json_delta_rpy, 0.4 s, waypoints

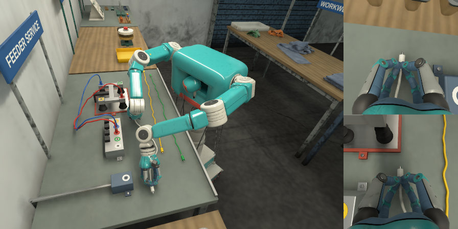R 469 -118 38, -25 -58 -78, -40 79 -46, 0, tips 0 -4 116, 5 0 116, 0 10 120, -11 0 121. L 650 296 31, 27 57 -77, 83 27 49, 1, tips 0 5 116, 5 0 116, 0 -10 120, -12 0 121. Base. Camera 926 654 782, -54 -55 -63, -75 66 7

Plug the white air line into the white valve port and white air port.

{"right": {"position": {"x": 20.8, "y": 22.4, "z": 40.3}, "rotation": {"roll": 10.9, "pitch": -8.9, "yaw": -5.5}, "thumb": {"thumb_x": 0.0, "thumb_y": 10.1, "thumb_z": -7.1}, "index": {"index_x": -21.0, "index_y": 0.0, "index_z": -14.1}, "middle": {"middle_x": 0.0, "middle_y": -26.0, "middle_z": -21.0}, "ring": {"ring_x": 27.0, "ring_y": 0.0, "ring_z": -21.0}}, "left": {"position": {"x": -0.7, "y": -11.9, "z": 30.9}, "rotation": {"roll": -14.2, "pitch": -1.5, "yaw": 8.7}, "grip": 0.00, "thumb": {"thumb_x": 0.0, "thumb_y": -19.0, "thumb_z": -15.0}, "index": {"index_x": -26.8, "index_y": 0.0, "index_z": -23.5}, "middle": {"middle_x": 0.0, "middle_y": 33.9, "middle_z": -33.2}, "ring": {"ring_x": 35.9, "ring_y": 0.0, "ring_z": -34.5}}, "base": {"forward": -0.8, "left": 0.0, "turn_left": 0.0}}
